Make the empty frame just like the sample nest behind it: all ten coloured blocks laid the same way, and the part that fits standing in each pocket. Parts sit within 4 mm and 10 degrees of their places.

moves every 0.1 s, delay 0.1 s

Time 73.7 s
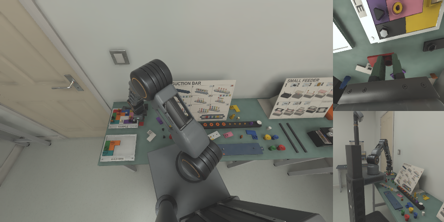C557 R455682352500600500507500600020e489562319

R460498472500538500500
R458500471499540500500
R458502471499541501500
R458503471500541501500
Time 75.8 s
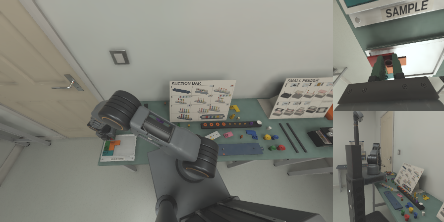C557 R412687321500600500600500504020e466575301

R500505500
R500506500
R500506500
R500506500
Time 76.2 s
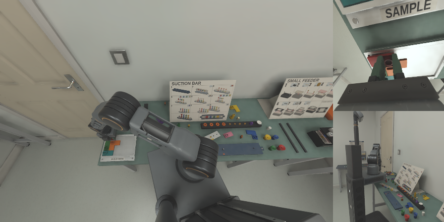C557 R412690321500600500600500504020e465577301

R500505500
R500504500
R499502499
R499502499
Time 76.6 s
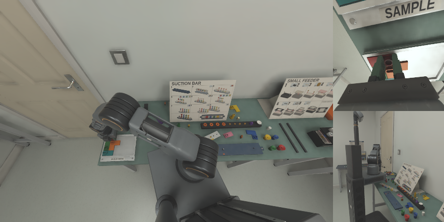C557 R412692321500600500600500504020e465578301

hold
hold
R500500500500500500510
R500500500500500500508
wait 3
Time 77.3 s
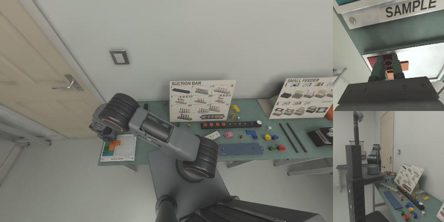C557 R411692321500600500600500504021e464579301

hold
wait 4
R501498500
R501496500
R502489501
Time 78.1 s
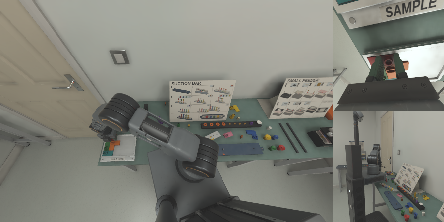C557 R412692321500600500600500504028e464578301

R504482502
R512471504
R521463506500499500500
R532455509
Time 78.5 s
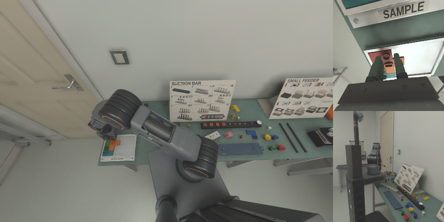C557 R414684322500600500600500504028e468572301

R541450512
R548448515500499500500
R551449515
R553450515500499499500
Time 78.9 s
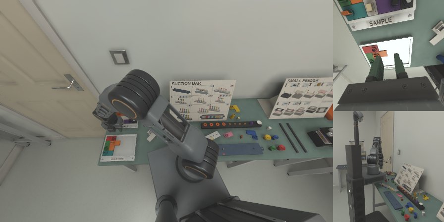C557 R430664327499600500600501505028e484554300

R553451515
R554452516500499499500
R556455517
R559459518500499499500
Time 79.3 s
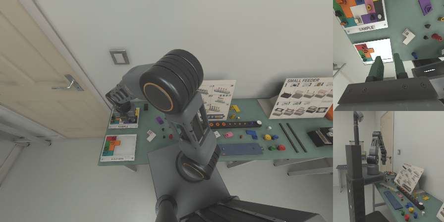C557 R452643333499600500600501507028e505540294

R561465518500498499500
R564472519
R566480520500499498500
R567489520500499498500
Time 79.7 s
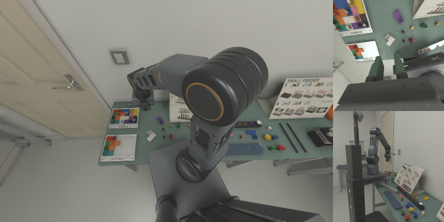C557 R477628341499600500600501509028e524534285

R567495520500498499500
R568498520
R568500521500499499500
R568500521500499498500
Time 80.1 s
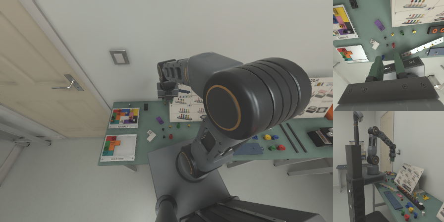C557 R504625349499600500599501511028e529533279

R568500521500498498500
R568500520
R567500520500499499500
R567500521500499499500
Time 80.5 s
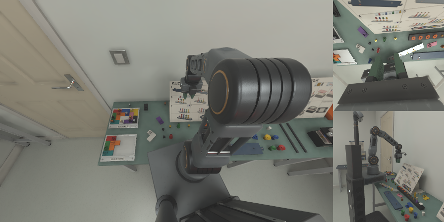C557 R533625357499600500599501513028e531534283

R569500521500498499500
R569501521
R569500521501499499500
R568500520501499499500
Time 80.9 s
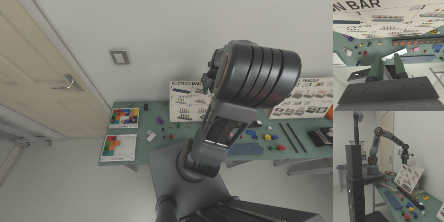C557 R561625366499600499599501515028e537536294

R568500520500498499500
R568501521
R568501521500499499500
R568501520500499499500
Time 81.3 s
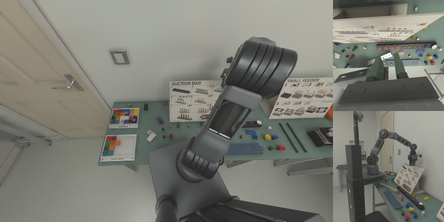C557 R588625374499600500599501517028e549542307

R567501519500498499500
R562501519
R555502517
R543507513501499499500
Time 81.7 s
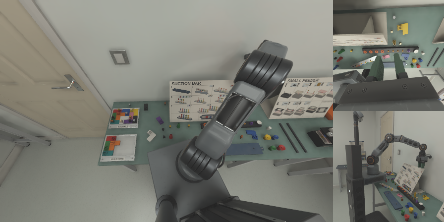C557 R615625382499600499598501519028e564555318

R531513509
R518521506
R509530503
R503539501
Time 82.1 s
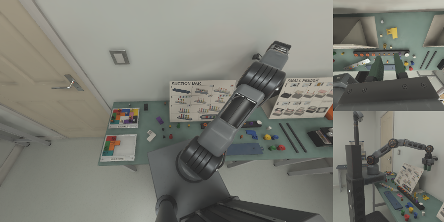C557 R629630386500600500598500520028e574567324

R501546501
R500553501
R500556500
R500555500
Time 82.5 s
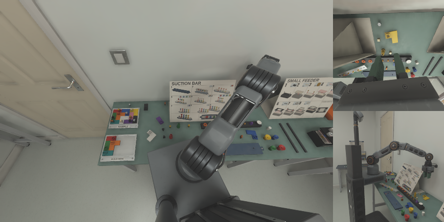C557 R630649386500600500598500520028e576573326

R500553500
R500548500
R500540500
R500530500
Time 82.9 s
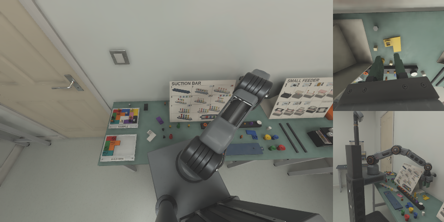C557 R630671386500600500598500520028e579583330

R500522500
R500513500
R500507500
hold
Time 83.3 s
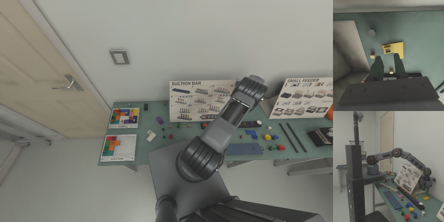C557 R630681386500600500598500520028e581589331

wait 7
R500500500500500500508
R500500499
R500500498
R500502497
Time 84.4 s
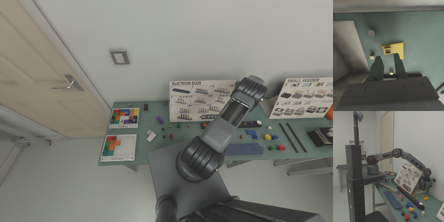C557 R630682386500600500598500520028e581589331

R499506497
R499513498
R500519500
R500523500
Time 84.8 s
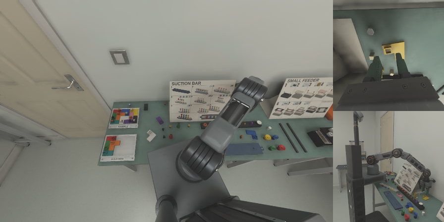C557 R630684385500600500598500520036e581590331

R500523500
R500516500
R500509500
hold
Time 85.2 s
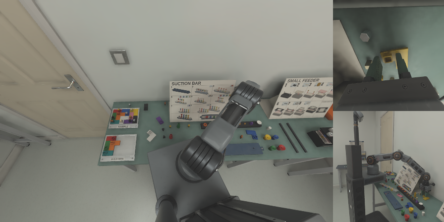C557 R630693385500600500598500520036e582596333

hold
R500500500500500500464
R500500500
hold
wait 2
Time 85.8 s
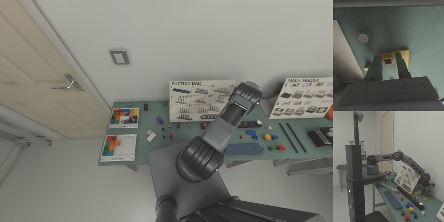C557 R630694385500600500598500520035e583597333

hold
hold
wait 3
R500498500
R500495500
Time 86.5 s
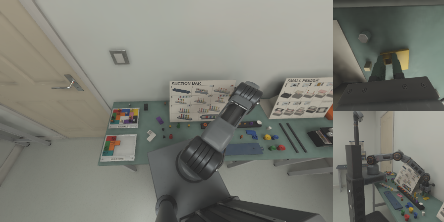C557 R630694385500600500598500520019e583597333

R500487500
R500478500
R500466500
R500455500
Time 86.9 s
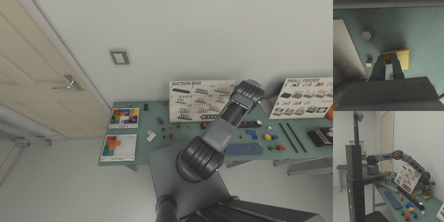C557 R630689385500600500598500520019e582593332

R499445500
R500438500
R500434500
R500433499
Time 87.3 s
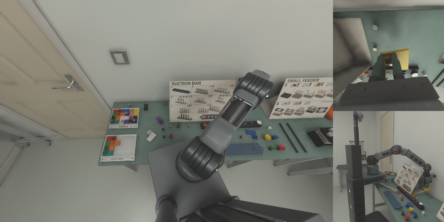C557 R630667385500600500598499520019e579579329

R499437499
R498444499
R492454497
R485464493
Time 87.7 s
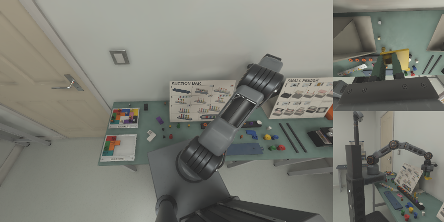C557 R630641385500600500598500520019e575568324

R473477486
R462487481500501501500
R450495477500502501500
R442500475
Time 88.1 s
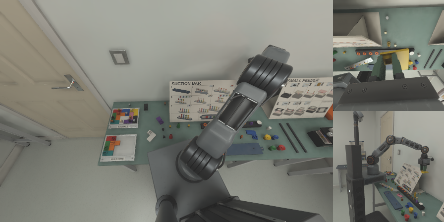C557 R619630380500600501598500519019e566556317

R436505474499501500500
R434507475499502500500
R433511477
R432514477500502501500
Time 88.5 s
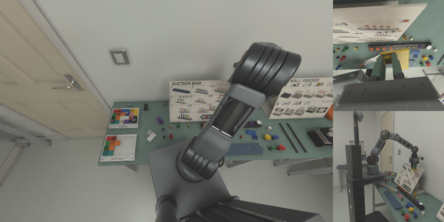C557 R594631369501600500599499517019e551542306

R432517478
R432519480500501501500
R433522481500501501500
R433525481500502501500
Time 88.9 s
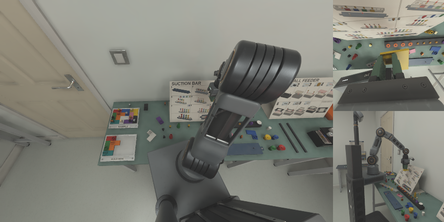C557 R565638360500600500599500515019e539537297

R433527482
R433529483500502501500
R434530483
R434531483500501501500
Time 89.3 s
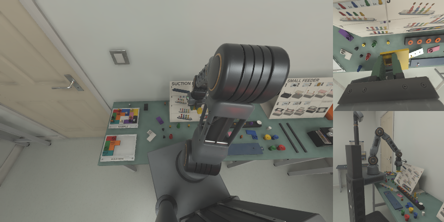C557 R537649352500600500599499512019e532536295

R433531483500501501500
R433531483500502501500
R434531483
R434530483499502501500
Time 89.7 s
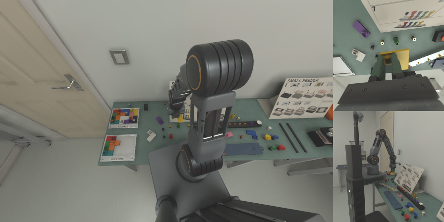C557 R510662344501600500600499510019e522539303

R433529483
R432527482500501501500
R431526480500501501500
R431523479500502501500
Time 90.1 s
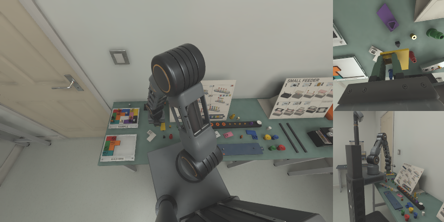C557 R482674337501600500600499508019e504546309

R431520479
R433518478500502501500
R439515479
R448511481
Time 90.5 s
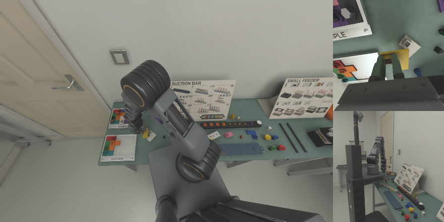C557 R455682328501600500600499505019e485556307

R460507485499501501500
R472505490
R484503495
R492502498
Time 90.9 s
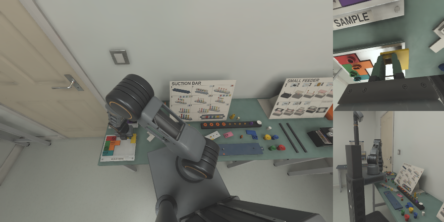C557 R437686321501600500600499504019e476562303

R497501499
hold
hold
hold
hold
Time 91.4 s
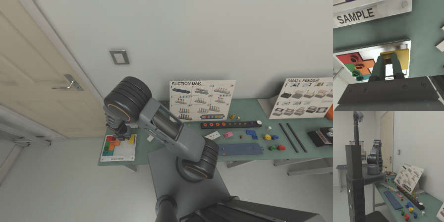C557 R435686321500600499600500504019e475563302

R500503500
R500506500500501500500
R500508500
R500507500
R500506500
